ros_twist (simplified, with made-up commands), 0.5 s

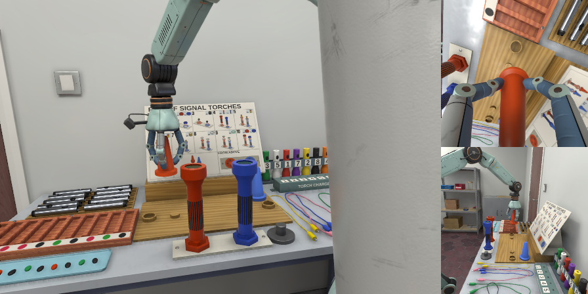R 585 124 171, 1 0 -100, 91 -42 1, 35, tips 0 -27 146, 21 12 146, -22 13 146. Base. Camera -134 303 351, 88 -43 -19, -45 -89 -3

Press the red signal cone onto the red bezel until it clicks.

twist: {linear: {x: -0.208, y: -0.015, z: 0.128}, angular: {x: 0.00, y: 0.00, z: 0.00}}
gripper: {position: 0.020}
thumb: {thumb_x: 0.000, thumb_y: 0.002, thumb_z: 0.000}
index: {index_x: -0.002, index_y: -0.002, index_z: -0.002}
middle: {middle_x: 0.002, middle_y: -0.002, middle_z: 0.000}
cmd_vel: {linear: {x: 0.000, y: 0.000}, angular: {z: 0.000}}
